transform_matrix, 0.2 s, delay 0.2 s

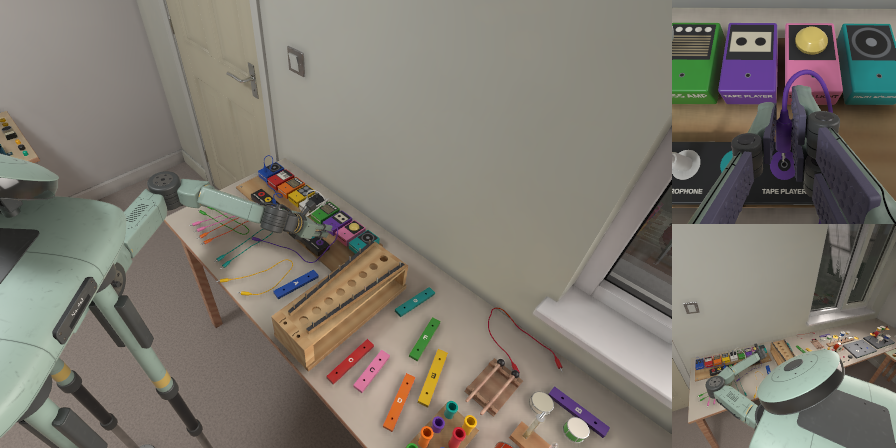R 624 -534 87, 53 -52 -67, -70 -72 0, 11. Base. Camera -392 -653 1108, 71 5 -70, 7 -100 -1
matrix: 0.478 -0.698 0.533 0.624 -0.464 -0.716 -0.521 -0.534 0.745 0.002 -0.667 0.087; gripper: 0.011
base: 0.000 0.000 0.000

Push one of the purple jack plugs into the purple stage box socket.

matrix: 0.478 -0.698 0.533 0.622 -0.465 -0.716 -0.521 -0.532 0.745 0.002 -0.667 0.071; gripper: 0.006
